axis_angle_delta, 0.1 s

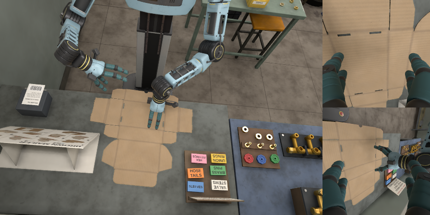R 427 -157 257, -1 71 -71, 0 71 71, 112, tips 19 -66 131, 19 66 131, -19 66 131, -19 -66 131. L 488 36 82, 13 -3 -99, 99 -10 13, 112, tips 19 66 131, 19 -66 131, -19 -66 131, -19 66 131. Base. Camera 946 -26 1062, -45 8 -89, -5 99 12

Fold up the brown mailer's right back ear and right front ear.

right position: 0.0 0.0 0.0; thumb: 0.0 0.0 0.0; index: 0.0 0.0 0.0; middle: 0.0 0.0 0.0; ring: 0.0 0.0 0.0
left position: -2.6 0.5 -1.1; rotation: 0.23 0.88 0.42 8.3; thumb: 0.0 0.0 0.0; index: 0.0 0.0 0.0; middle: 0.0 0.0 0.0; ring: 0.0 0.0 0.0
base: 0.0 0.0 0.0
